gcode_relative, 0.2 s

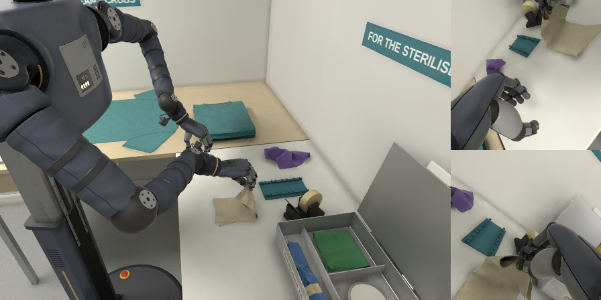R 515 100 968, 43 11 -90, 87 22 45, 0, tips 15 36 126, 22 51 126, 3 52 127, -13 47 122, -28 49 109. L 317 300 952, 1 0 -100, -99 15 -1, 41, tips 16 -19 124, 21 -75 125, 3 -75 125, -13 -76 121, -27 -78 109. Base. Camera 496 -663 1611, -6 83 -56, 100 6 -1

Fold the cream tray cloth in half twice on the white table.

T1 G91 G1 X-10.3 Y-2.8 Z-1.9 A0.3 B-2.1 C0.0 S0.0
T2 G91 G1 X0.0 Y0.0 Z0.0 A0.0 B0.0 C0.0 S41.5
